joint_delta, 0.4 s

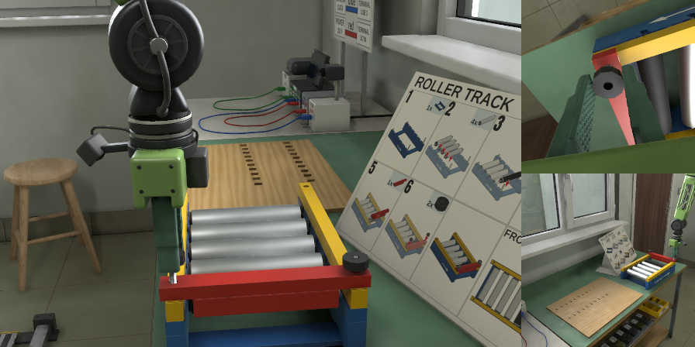R joints 13 38 134 2 8 -168, 618 -129 129, 0 0 -100, 45 89 1, 29. Torso joints 699. Base. Camera 427 -700 434, 44 84 -32, 88 -47 -2

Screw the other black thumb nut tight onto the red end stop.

R500502500500498501472 B500500500
